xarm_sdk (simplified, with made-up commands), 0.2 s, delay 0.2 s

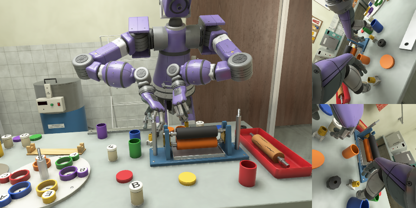R 419 -160 871, 24 -31 -92, 72 69 -5, 48, tips 15 15 124, 23 78 126, 7 79 126, -10 40 66. L 311 -1 867, 10 38 -92, -93 35 5, 32, tips 15 -23 124, 24 -70 125, 6 -70 125, -10 -41 66. Base. Camera 1190 -167 1190, -96 4 -28, 6 100 -5
right.set_servo_cartesian([418.9, -159.7, 870.5, -177.0, 23.2, 135.1])
right.set_gripper_position(425)
right.move_thumb(15.5, 15.3, 124.5)
right.move_index(23.4, 78.2, 125.8)
right.move_middle(7.0, 78.5, 125.9)
right.move_ring(-9.9, 40.3, 66.0)
left.set_servo_cartesian([311.1, -0.6, 867.3, 177.1, 23.0, -111.9])
left.set_gripper_position(283)
left.move_thumb(15.2, -23.2, 124.5)
left.move_index(23.6, -70.1, 125.5)
left.move_middle(6.1, -70.2, 125.2)
left.move_ring(-9.8, -40.5, 65.8)
base.move(0.0, 0.0, 0.0)

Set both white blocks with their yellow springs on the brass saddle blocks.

right.set_servo_cartesian([419.0, -159.8, 866.4, -177.0, 23.2, 135.1])
right.set_gripper_position(337)
right.move_thumb(15.5, 20.3, 124.5)
right.move_index(23.4, 72.2, 125.8)
right.move_middle(6.0, 72.5, 125.9)
right.move_ring(-9.9, 40.3, 66.1)
left.set_servo_cartesian([311.0, -0.6, 866.3, 177.1, 22.9, -111.9])
left.move_thumb(15.3, -23.1, 124.4)
left.move_index(23.6, -70.2, 125.4)
left.move_middle(6.1, -70.3, 125.2)
left.move_ring(-9.8, -40.5, 65.9)
base.move(-0.1, -0.1, 0.0)
